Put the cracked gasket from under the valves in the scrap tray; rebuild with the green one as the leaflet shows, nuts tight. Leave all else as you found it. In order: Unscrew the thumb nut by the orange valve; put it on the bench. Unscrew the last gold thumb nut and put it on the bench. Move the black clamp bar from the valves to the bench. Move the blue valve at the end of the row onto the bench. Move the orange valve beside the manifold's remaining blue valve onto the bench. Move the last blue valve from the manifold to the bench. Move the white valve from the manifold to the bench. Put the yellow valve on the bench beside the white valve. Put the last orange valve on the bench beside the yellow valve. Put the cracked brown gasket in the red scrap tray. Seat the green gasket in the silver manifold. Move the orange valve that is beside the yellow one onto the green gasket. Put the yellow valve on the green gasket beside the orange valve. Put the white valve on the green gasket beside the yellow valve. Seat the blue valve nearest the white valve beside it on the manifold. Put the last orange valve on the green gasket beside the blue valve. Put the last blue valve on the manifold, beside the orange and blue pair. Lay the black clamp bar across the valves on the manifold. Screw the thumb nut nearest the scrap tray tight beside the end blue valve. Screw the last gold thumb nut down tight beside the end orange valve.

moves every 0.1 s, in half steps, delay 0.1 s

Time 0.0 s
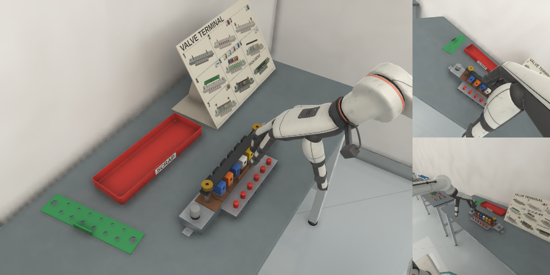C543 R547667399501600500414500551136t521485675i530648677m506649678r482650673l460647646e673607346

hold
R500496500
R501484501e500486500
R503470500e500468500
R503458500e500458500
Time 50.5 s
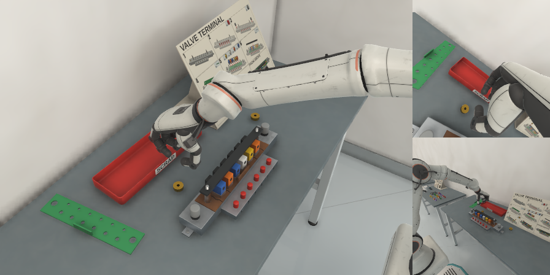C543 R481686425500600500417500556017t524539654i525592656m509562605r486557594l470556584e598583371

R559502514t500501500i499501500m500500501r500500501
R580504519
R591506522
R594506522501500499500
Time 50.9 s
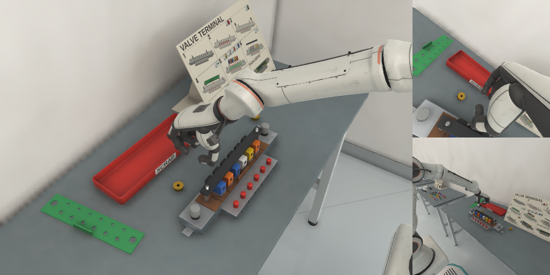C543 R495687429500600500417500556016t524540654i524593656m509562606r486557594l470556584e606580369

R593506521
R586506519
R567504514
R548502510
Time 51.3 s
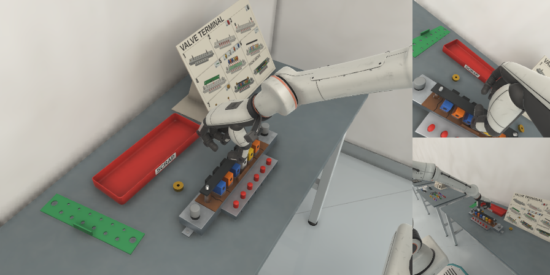C543 R514689433499600501417499556016t524540654i524593656m509562606r486557594l470556584e617576366

R524500505
hold
hold
hold
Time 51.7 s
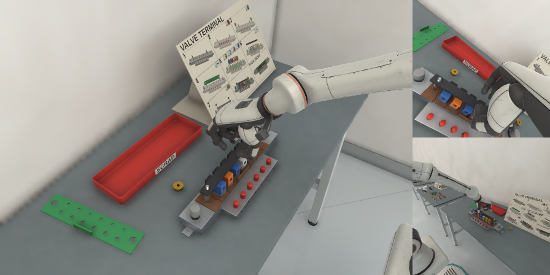C543 R518689434500600500417500556016t524540654i524593656m509562606r486557594l470556584e621575365

hold
R503510500501500501500
R503522500503500503500
R503530500501502504500
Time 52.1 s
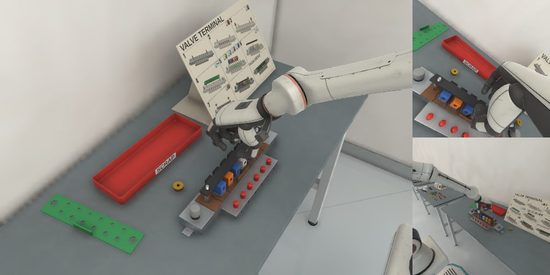C543 R518691434500600501417499556016t524540654i524593656m509562606r486557594l470556584e620575365

R503530500501502504500
R503526500
R501518499
hold
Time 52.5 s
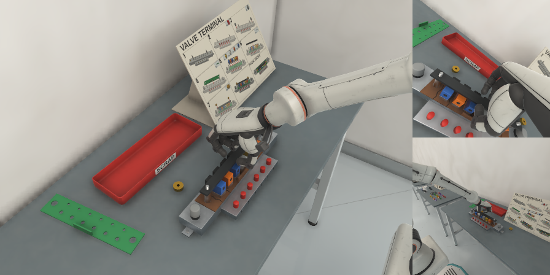C543 R518697434498600502418497557016t524540654i524593656m509562606r486557594l470556584e618576366

hold
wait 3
Rt500504501i500496501
hold
Ri500495500
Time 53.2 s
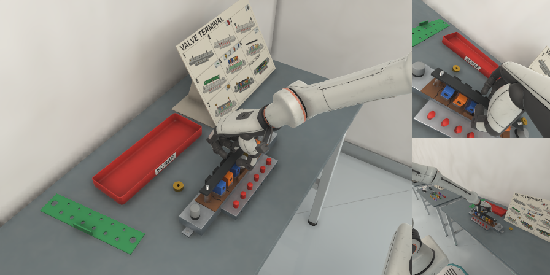C543 R518697434498600502418497557014t524542654i524592657m509562606r486557594l470556584e618576367

R500502500t500503500i501494499
Ri501494500
Rt500497500i500495500
Rt500500499i500498498m500500499r500500499
R503502500t501506497i501493496m500500496r500500496l500500497
